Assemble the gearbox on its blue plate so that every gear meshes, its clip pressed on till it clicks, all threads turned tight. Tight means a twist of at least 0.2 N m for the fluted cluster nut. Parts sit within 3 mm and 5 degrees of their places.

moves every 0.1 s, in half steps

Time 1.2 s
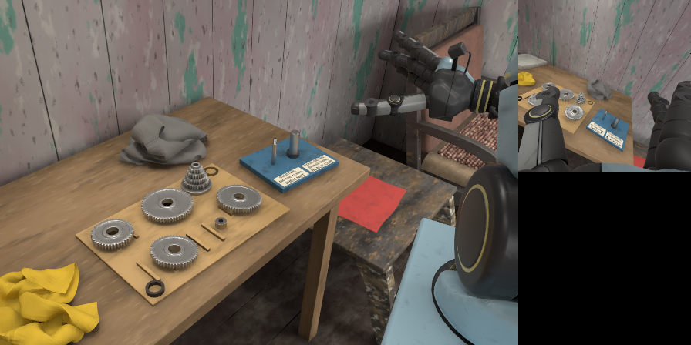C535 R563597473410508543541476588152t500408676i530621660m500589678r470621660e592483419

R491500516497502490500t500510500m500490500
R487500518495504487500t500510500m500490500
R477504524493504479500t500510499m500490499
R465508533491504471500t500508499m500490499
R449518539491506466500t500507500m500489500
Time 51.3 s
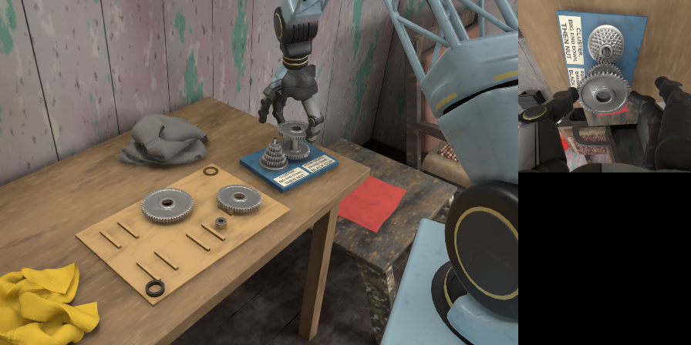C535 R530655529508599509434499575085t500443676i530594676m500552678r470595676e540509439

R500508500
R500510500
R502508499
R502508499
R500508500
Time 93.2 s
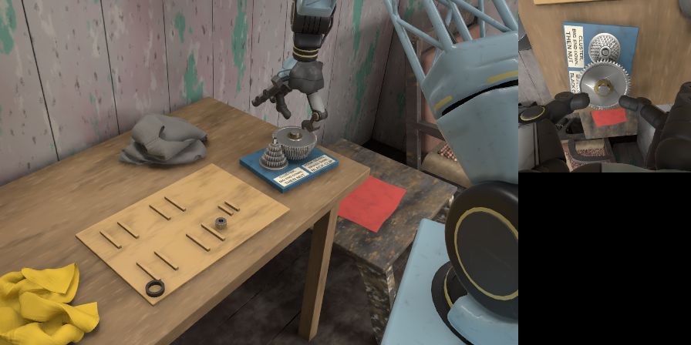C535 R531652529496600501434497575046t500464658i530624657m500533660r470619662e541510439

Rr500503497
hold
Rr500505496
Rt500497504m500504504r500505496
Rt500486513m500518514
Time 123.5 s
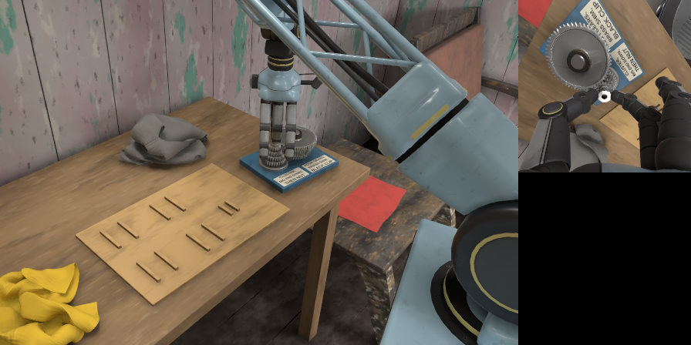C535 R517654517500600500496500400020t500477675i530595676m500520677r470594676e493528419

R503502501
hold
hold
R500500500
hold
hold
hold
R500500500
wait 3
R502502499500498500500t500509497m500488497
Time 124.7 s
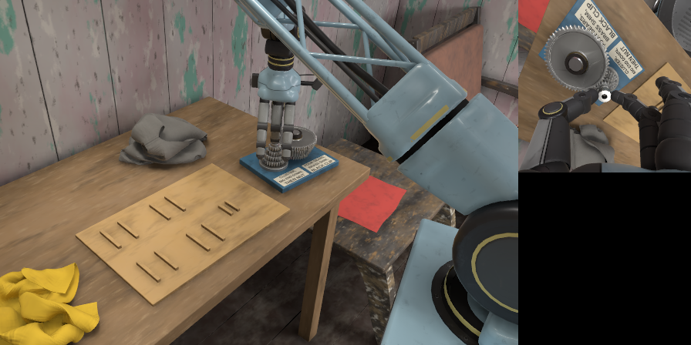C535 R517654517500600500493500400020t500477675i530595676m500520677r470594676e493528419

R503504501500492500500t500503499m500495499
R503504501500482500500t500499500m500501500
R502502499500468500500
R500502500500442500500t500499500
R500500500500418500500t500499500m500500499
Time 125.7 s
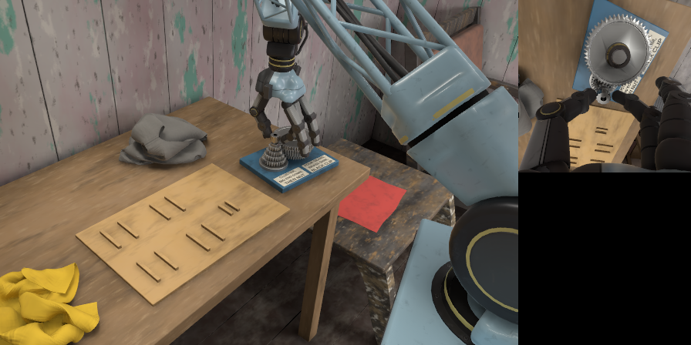C535 R518654517500600500590500457026t500474675i530595676m500523677r470594676e504519423

R499500498500406500500i500505497r500506497
R500498500498404501500
R500500500498404501500
R500500500500404500500r500502499
R500500500500404500500i500501500
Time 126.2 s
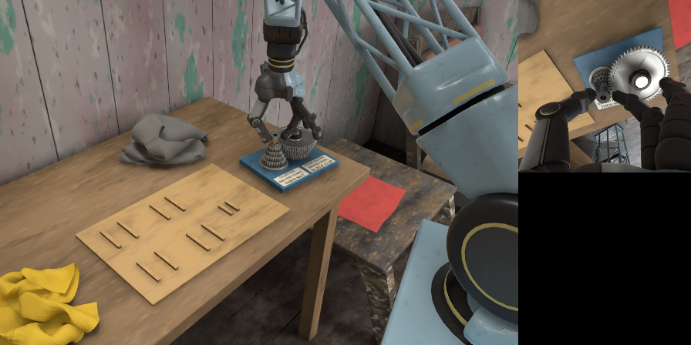C535 R518655517500600500590499543027t500473676i530600673m500523677r470600674e514513427

R500498500498402501500
R500500500498400501500t500499500i500505498r500504498
R500500500498400501500t500500499
R500500500498402501500t500500499
R500500500499402503500t500499500i500509495m500501501r500509494
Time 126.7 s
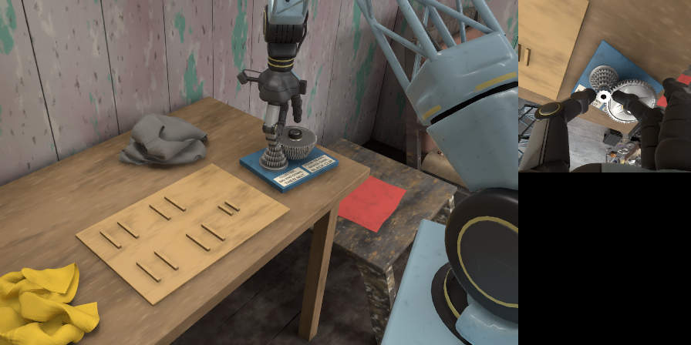C535 R518655517500600500521500598027t500473675i530605671m500523677r470604672e526509431

R500500500501398502500t500500501i500509494r500510494
R500498500500396500500t500499501i500510493m500502501r500512492
R499500498498396501500i500510492r500511492
R500502500498396501500i500510492r500509493
R500500500500396500500i500508494r500507494
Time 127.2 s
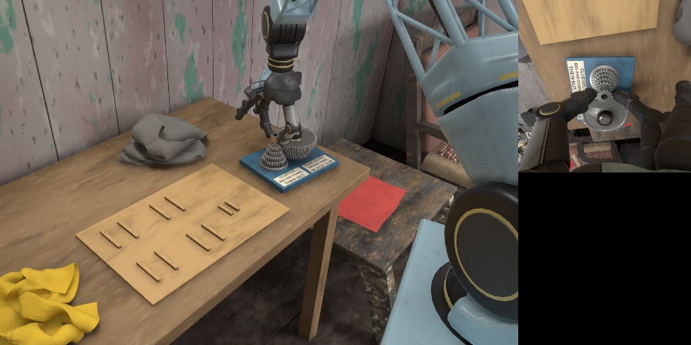C535 R518655517500600500431500573030t500472676i530620660m500525678r470620661e539506436

R499500498500396500500i500505496m500501500r500505496
R499500498498396501500
R502500499498396501500i500501499r500502498
R500500500498396501500
R499500498498396501500
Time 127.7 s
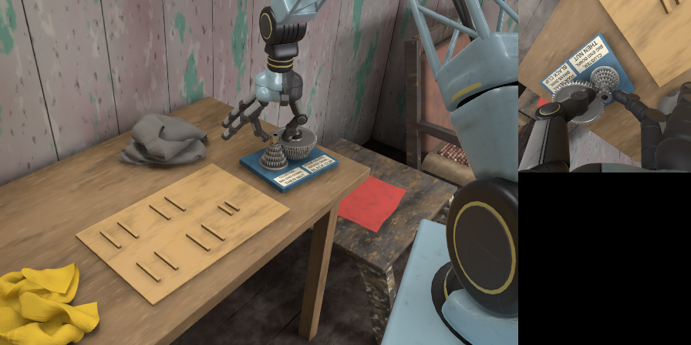C535 R517655517500600500401500484031t500472676i530624657m500526678r470624657e552506440

R500502500498396501500
R500500500501396502500
R500500500501398502500
R502500499500400500500
R502500499498402501500
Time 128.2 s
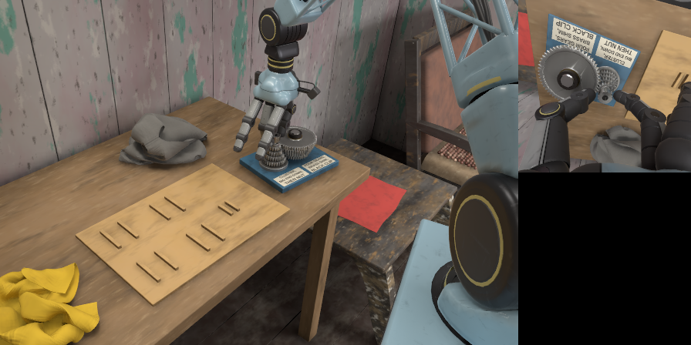C535 R518655517500600500455501410031t500472676i530624657m500526678r470624657e564509444

R500500500498402501500
R500500500500400500500
R500500500500400500500
R500500500498410501500
R500502500498428501500
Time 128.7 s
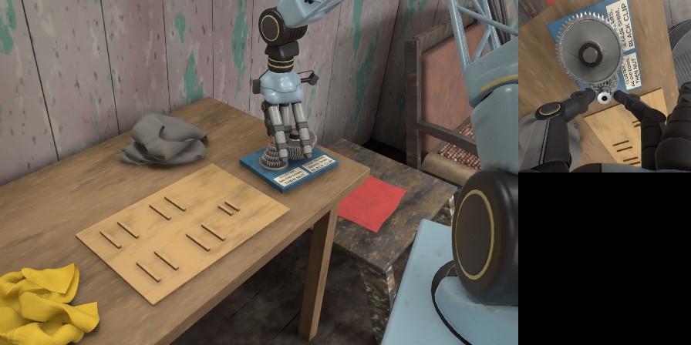C535 R518655517500600500540500408031t500472676i530624657m500526678r470624657e576514448

R500500500500454500500
R499500498500480500500
R499500498
hold
hold
Rt500504500m500497500
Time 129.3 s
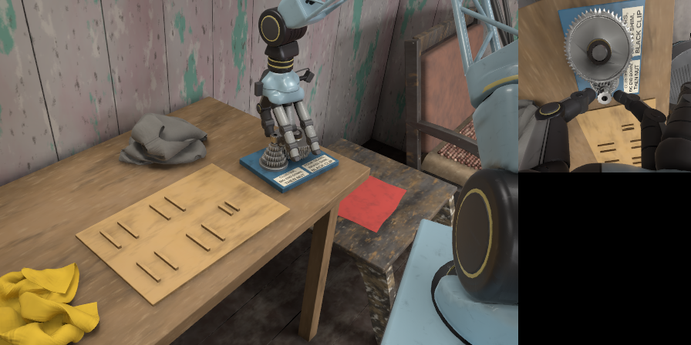C535 R518655517500600500553500415031t500472676i530624657m500526678r470624657e579515449

R500500500500504500500t500505500m500495500
R500500500500508500500
R500498500500514500500t500504500m500495500
R500498500500524500500t500502499i500499500m500496499r500499501
R499500498500538500500t500506497i500495504m500490496r500496504
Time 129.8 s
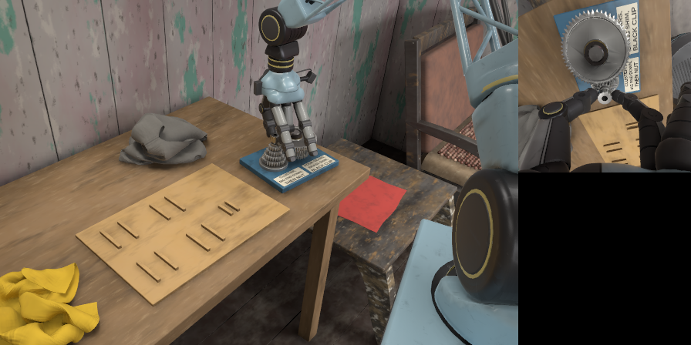C535 R518655517500600500543500410022t500476676i530624657m500522678r470624657e577514449

R499500498502558499500t500510496i500493506m500484493r500493506
R500500500502580499500t500511496i500492506r500492506
R500498500502594499500i500492506m500484495r500492506
R498498501500598500500i500492506r500492506
R498498501500600500500i500492505r500492505
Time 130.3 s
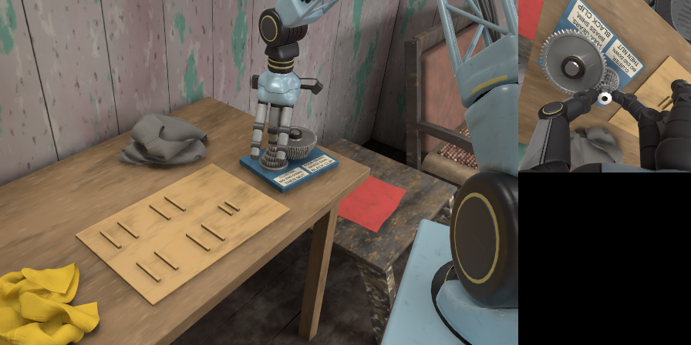C535 R518655517500600500472500404020t500477675i530613666m500521678r470614665e568510446

R498498501502600499500i500492505m500484494r500492505
R498498501502600499500i500492505r500492505
R498500501502602499500i500492505r500492505
R499500503500604500500i500492504r500492505
R499498503500604500500i500492504r500491504
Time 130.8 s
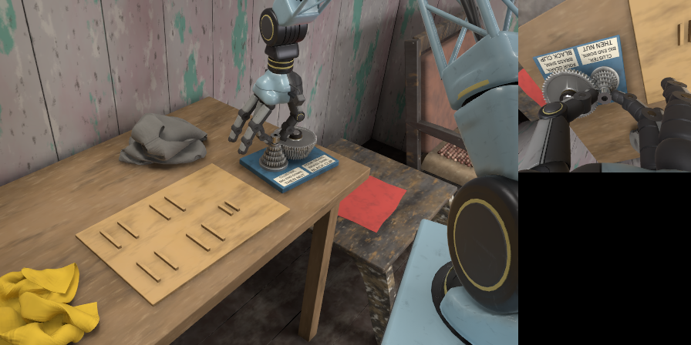C535 R518655517500600500406500466020t500477675i530601673m500520677r470602673e556507442

R501498502502604499500
R501500502501604497500
R501500502501604497500
R502500504501604497500
R502498504502604499500
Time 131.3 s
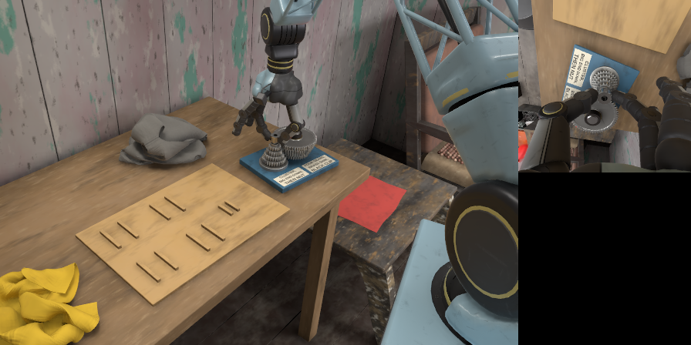C535 R517655517500600500418500558020t500477675i530596676m500520677r470595676e543506437

R502500504500604500500
R504500503500604500500
R504500503501604497500
R503498501501606497500
R503498501502604499500
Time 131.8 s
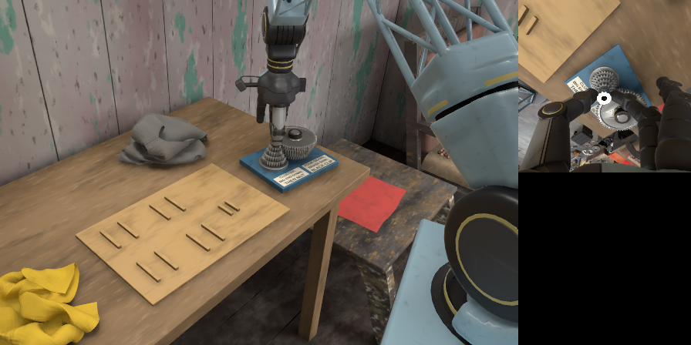C535 R517655517500600500502500600020t500477675i530596676m500520677r470595676e530508433

R505500502502602499500
R504500500500600500500
R504500500499600498500
R504498500499600498500
R504498498501598497500
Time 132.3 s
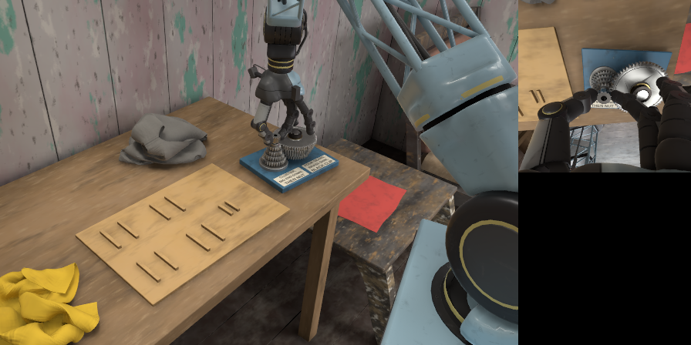C535 R517655517500600500581500558020t500476675i530596676m500519677r470595676e518512429

R504500498502598499500
R504500498502598499500
R504498498500596500500
R502500499499596498500
R502498499499596498500
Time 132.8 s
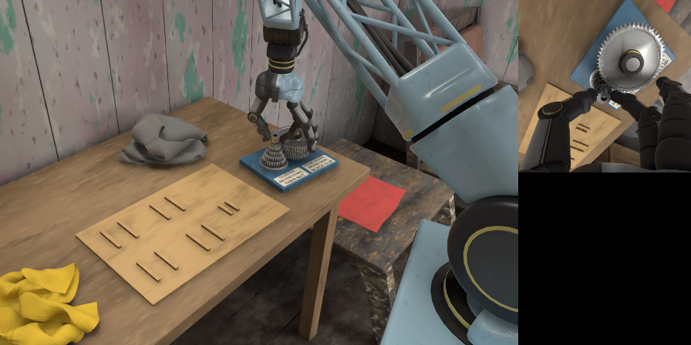C535 R518655517500600500596500472020t500476675i530596676m500519677r470595676e507517425

R502498499502594499500
R502498499502592499500
R502498499500592500500
R500500500499590498500e461534487
R502498499499588498500e444552481
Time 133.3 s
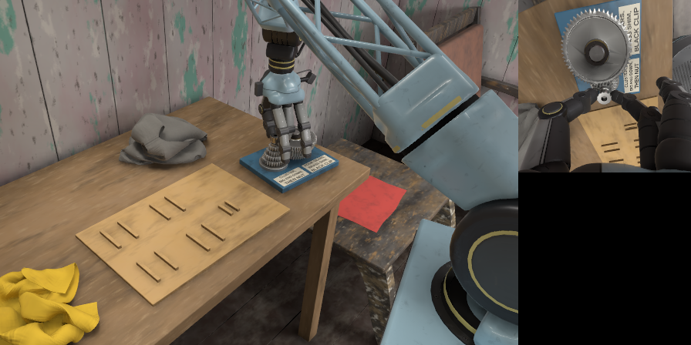C535 R518655517500600500542500409020t500477675i530596676m500520677r470595676e497524421

R500498500502582499500
R501500502502572499500e466536487
R503498501500550500500
hold
R502498499500504500500
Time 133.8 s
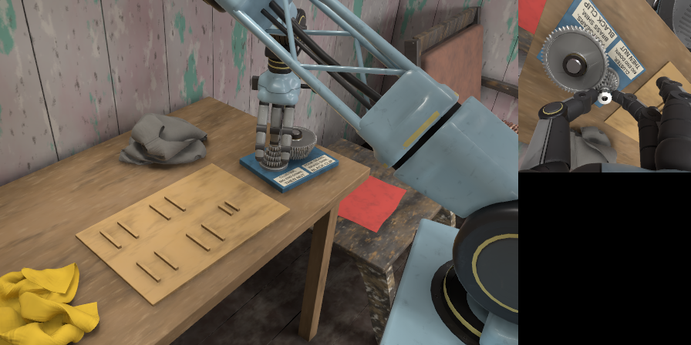C535 R518655517500600500489500401020t500477675i530596676m500521678r470595676e489533418

hold
Rt500510497i500499500m500485494r500499501
R501498502500496500500t500505499m500493498
R500498500500494500500t500499500i500501500m500500501r500500499
R500498500500486500500i500501500m500501500r500500499
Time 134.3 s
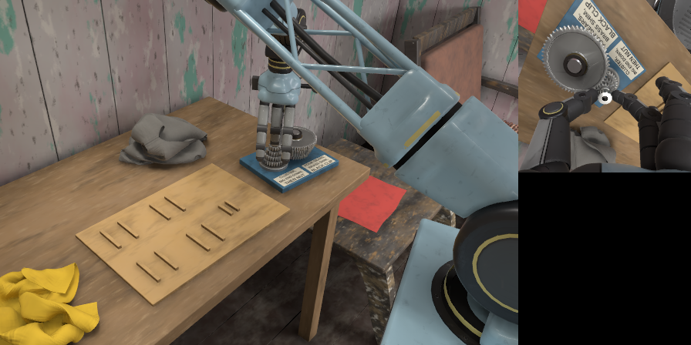C535 R518655517500600500491500400021t500477676i530595676m500522678r470594676e490532419

R502500499500474500500
R502500499500452500500t500499500m500500499r500501500
R500500500500430500500t500498500i500502499m500501500r500503499
R500500500500414500500t500497500m500503500e537464514
R500500500498410501500t500497500e549456519
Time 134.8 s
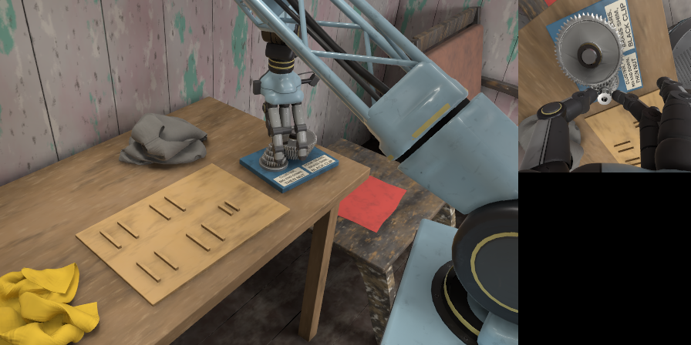C535 R518656517500600500541500409026t500474676i530597675m500524678r470597675e495527420

R500498500498408501500m500502500
R500498500500408500500t500499500i500513492r500512494
R499500498500408500500i500517490r500515492
R500498500498408501500i500516490r500520488
R500500500498406501500t500499500i500513491r500514490
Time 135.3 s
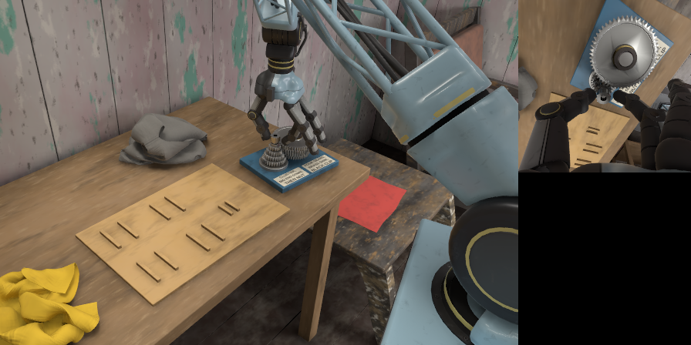C535 R518655517501600500596499471030t500473676i530613666m500525678r470612667e506518424

R500500500499404503500i500511492r500512491
R500500500501404502500
R500498500500404500500i500505496
R500500500500404500500r500501499
R500500500498402501500r500501499
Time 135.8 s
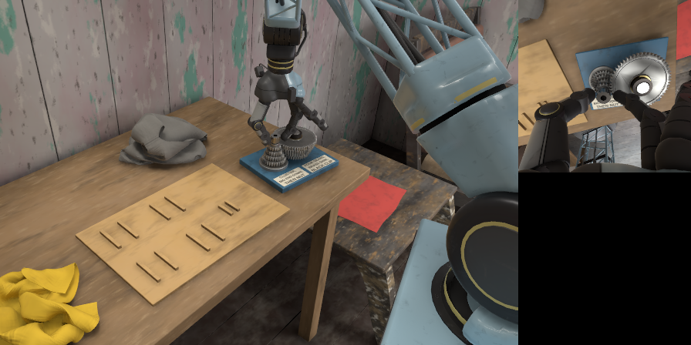C535 R518655517501600500583499556030t500472676i530624657m500526678r470624658e517512428

R500498500498400501500
R499500498498400501500
R498498501498400501500
R500498500498400501500
R500500500499400503500
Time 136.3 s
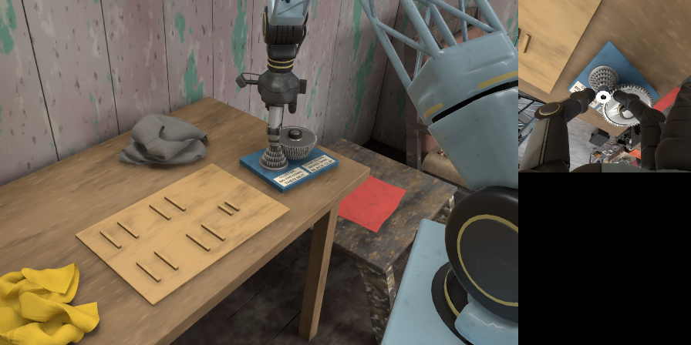C535 R518655517501600500504500600030t500472676i530624657m500526678r470624657e529508433

R499500498499398503500
R500500500500396500500
R500500500500396500500
R499500498498396501500
R502498499498396501500
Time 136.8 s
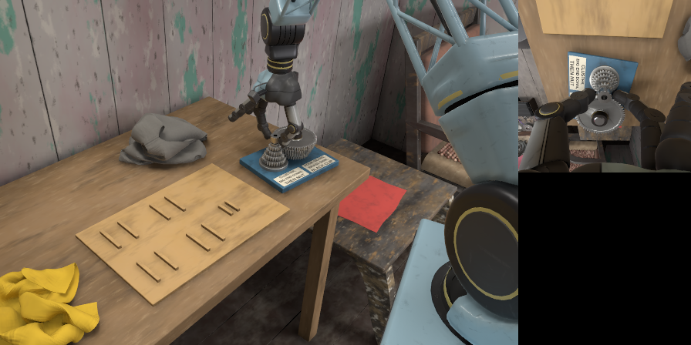C535 R518655517500600500420500561030t500472676i530624657m500526678r470624657e542507437

R500500500498396501500
R499500498498396501500
R500500500499396503500
R500500500501396502500
R500500500500396500500
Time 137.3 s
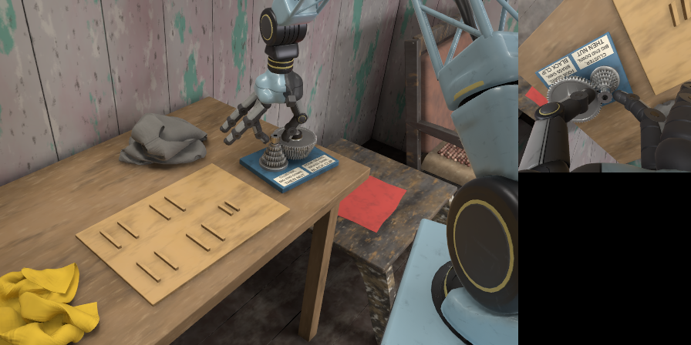C535 R518655517500600500405500468030t500472676i530624657m500526678r470624657e555507441

R499500498500398500500
R500500500498400501500
R502500499498400501500
R500500500498400501500
R500500500498400501500
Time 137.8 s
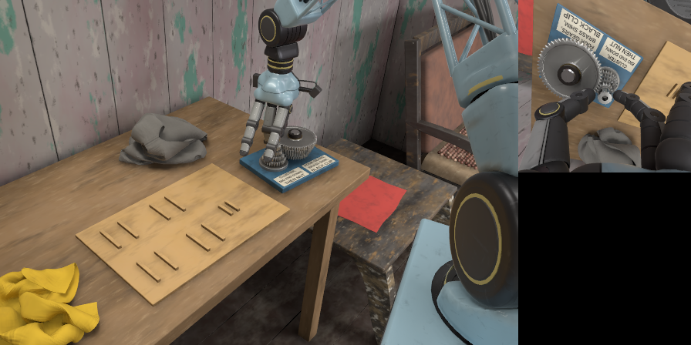C535 R518655517500600500470500405030t500472676i530624657m500526678r470624657e567510446

R500500500501402502500
R500500500501408502500
R500500500500422500500
R500500500500442500500
R499500498500470500500
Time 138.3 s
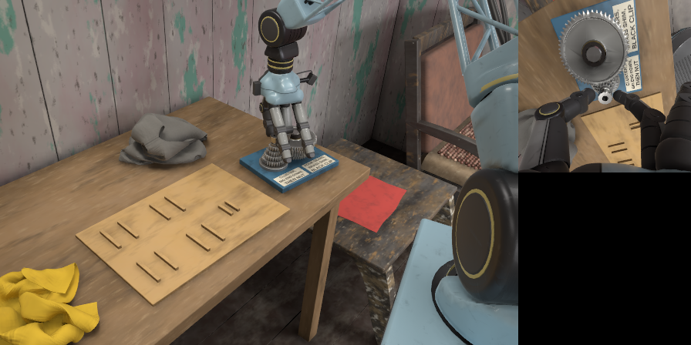C535 R518655517500600500544500410030t500472676i530624657m500526678r470624657e577514449

hold
hold
R500500500
Rt500502500m500497500
R500500500500504500500t500505500m500495500
R500500500500508500500m500495500
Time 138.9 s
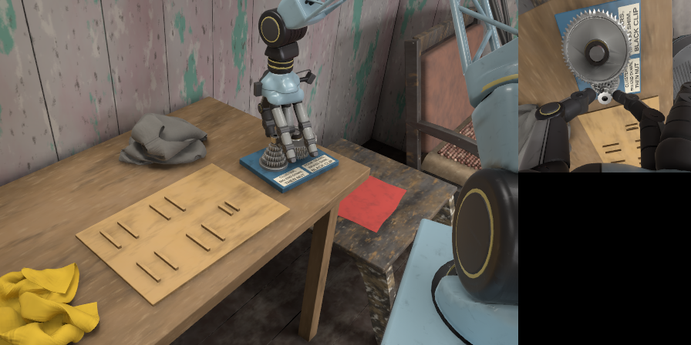C535 R518655517500600500547500412027t500473676i530624657m500523678r470624657e577514449

R500500500500512500500t500504500m500496500
R500498500500520500500t500501500m500498499
R500498500500532500500t500503499i500499501m500492497r500497502
R499500498500550500500t500508497i500495504m500486494r500493506
R499500498500574500500t500510496i500491508m500482493r500493506
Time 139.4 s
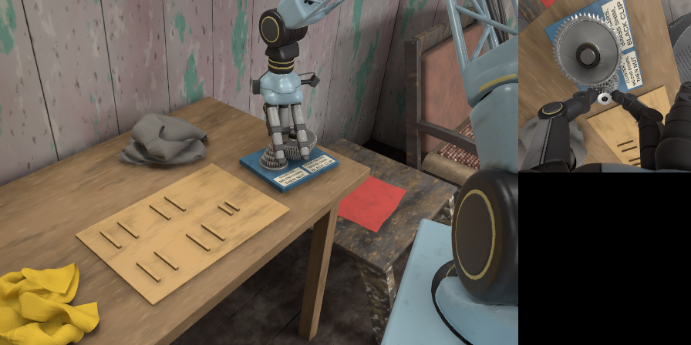C535 R518655517500600500523500403021t500476675i530623659m500521678r470622659e574513448

R497498499500590500500r500492506
R498498501500598500500t500510496i500492506r500492506
R498498501502600499500t500510497i500492506r500492506
R498498501502600499500i500492505r500492505
R498498501502602499500i500492505r500492505
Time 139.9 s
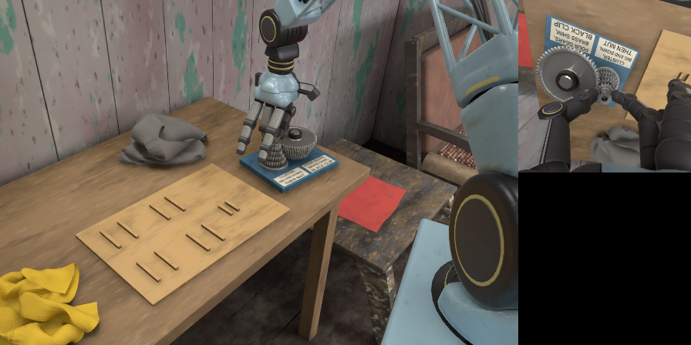C535 R518656517500600500439500421020t500477675i530610669m500520677r470610668e563509444

R499498503500604500500r500492505
R497498504500604500500i500494503r500492505
R499498503502604499500
R499498503502604499500i500495503r500496502
R500498504502604499500i500494503
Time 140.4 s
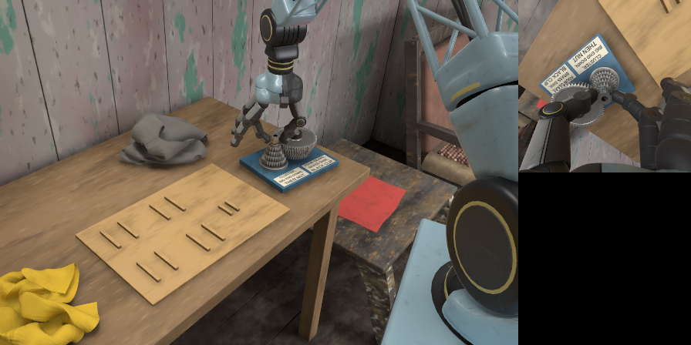C535 R517656517500600500400500505020t500477675i530601673m500520677r470600675e550506440

R500498504500604500500
R502498504499604498500i500497501r500498501
R502500504501604497500i500498501
R502500504502604499500
R504498503502604499500
